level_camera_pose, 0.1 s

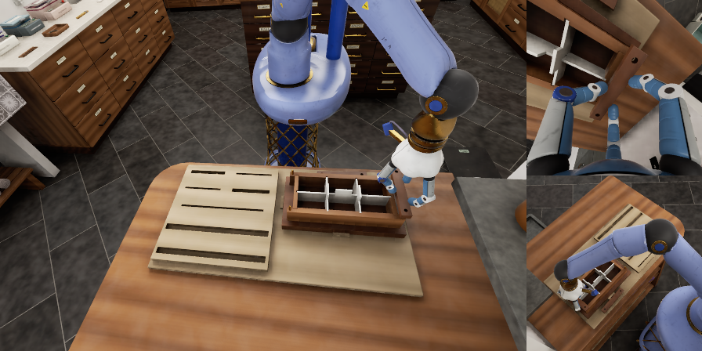R 278 507 349, 5 100 0, 99 -5 -14, 41, tips 0 -19 145, 30 14 146, -29 15 146. Base. Camera 610, -7 77 63, 100 8 0
R569627337505600500599495486041t500500500i500500500m500500500 B500500500

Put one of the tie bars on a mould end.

R569628337505600500599495486026t500505498i499497500m501497499
